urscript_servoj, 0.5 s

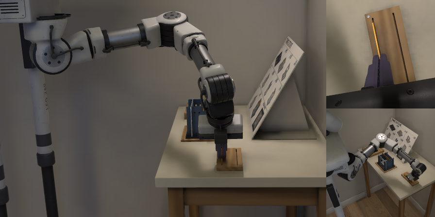R joints -33 99 108 101 -87 -97 16, 719 -28 30, -4 46 -89, 99 11 1, 1. Torso joints 619. Base. Camera 893 -1410 495, -23 95 -24, 97 22 -5
servoj([-0.5743, 1.7226, 1.8858, 1.7681, -1.5155, -1.6938, 0.2830])
rq_move(253)
set_torso([0.619])
set_base([0.000, 0.000, 0.0000])

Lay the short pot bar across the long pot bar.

servoj([-0.6444, 1.8052, 1.8205, 1.8455, -1.5520, -1.7171, 0.3654])
rq_move(255)
set_base([0.000, 0.000, -0.0002])
